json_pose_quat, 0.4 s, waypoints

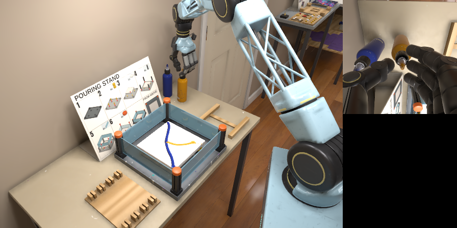R 641 -572 187, 0 0 -100, -93 36 0, 22, tips 0 -22 176, 30 19 178, 0 23 178, -30 19 178. Base. Camera 251 622 897, 27 -73 -62, -94 -35 0
{"arm": {"position": [0.641, -0.572, 0.187], "rotation": [0.001, -0.565, 0.825, -0.001], "gripper": 0.022, "thumb": [0.000, -0.022, 0.176], "index": [0.030, 0.019, 0.178], "middle": [0.000, 0.023, 0.178], "ring": [-0.030, 0.019, 0.178]}, "base": [0.000, 0.000, 0.000]}

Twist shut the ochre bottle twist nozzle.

{"arm": {"position": [0.641, -0.572, 0.192], "gripper": 0.025, "thumb": [0.000, -0.026, 0.176], "index": [0.030, 0.024, 0.178], "middle": [0.000, 0.024, 0.178], "ring": [-0.030, 0.025, 0.178]}}
